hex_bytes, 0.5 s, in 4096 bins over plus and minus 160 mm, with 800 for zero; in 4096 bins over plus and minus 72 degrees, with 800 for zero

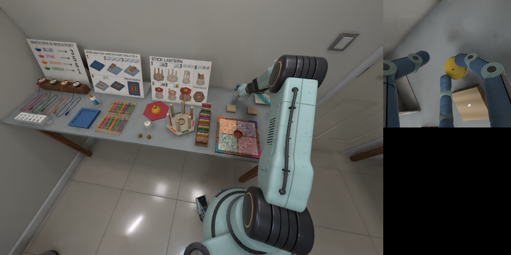R 330 647 707, -16 80 57, 22 59 -77, 38, tips 0 -36 147, 20 9 149, -21 9 149. Base. Camera 725, 0 84 54, 100 0 0

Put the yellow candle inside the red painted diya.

590BD63F87E973F6F5D63800800800800800800800800800800800800
